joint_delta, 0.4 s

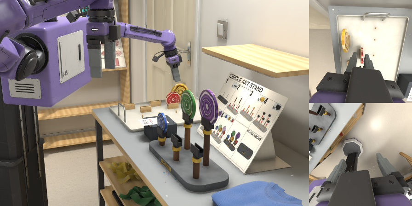R joints 154 70 61 128 79 129 -170, 335 -255 430, 0 0 -100, 0 -100 0, 94. L joints 87 101 79 72 -62 -74 15, 354 744 160, 22 9 -97, 42 -91 1, 24. Torso joints 815. Base. Camera 707 -1243 665, -22 93 -30, 97 23 0

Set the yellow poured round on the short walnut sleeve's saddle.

R501501499500499501499500 L497417455303557546458500 B500500500
